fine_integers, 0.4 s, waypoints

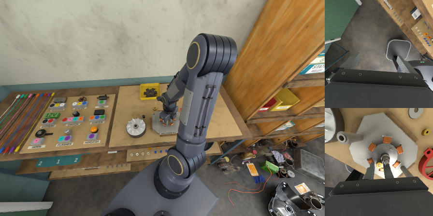R 296 -351 86, 1 0 -100, 6 -100 0, 25. L 326 441 327, 0 0 -100, 0 -100 0, 110. Base. Head -43 52. Camera 27 -51 739, 45 -42 -79, -68 -73 0
29644,-35085,8550,-31399,-939,-85,2506,32581,44051,32662,31403,5,-31,11000,0,0,0,-7453,9091

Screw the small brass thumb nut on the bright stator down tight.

29619,-35015,8264,-31401,-958,-77,0,32556,44048,32657,31405,5,-15,11000,16,9,4,-7450,9091
